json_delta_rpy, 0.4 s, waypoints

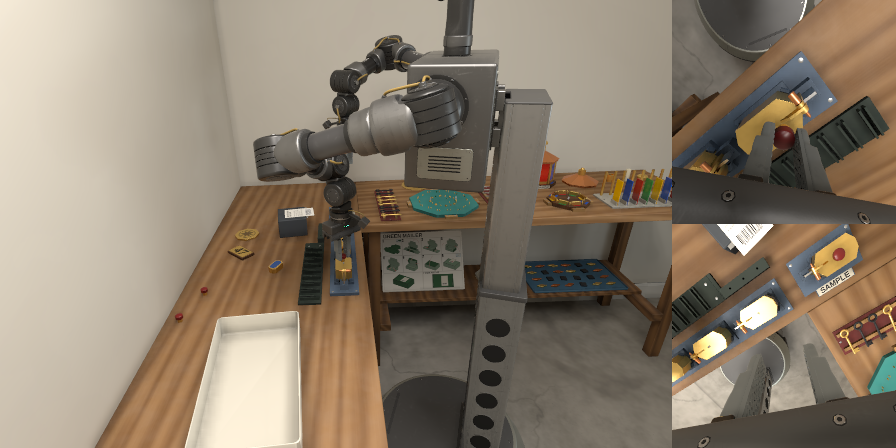R 440 -342 282, 0 0 -100, -1 -100 0, 40. L 345 19 107, 0 0 -100, 55 84 0, 20. Base. Camera -39 1091 762, 32 -84 -43, -94 -33 -4

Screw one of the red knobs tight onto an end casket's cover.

{"right": {"position": {"x": -0.2, "y": 1.2, "z": 0.5}}, "left": {"position": {"x": 5.7, "y": -19.7, "z": -6.4}, "rotation": {"roll": 0.0, "pitch": 0.0, "yaw": 2.5}, "grip": 0.00}}
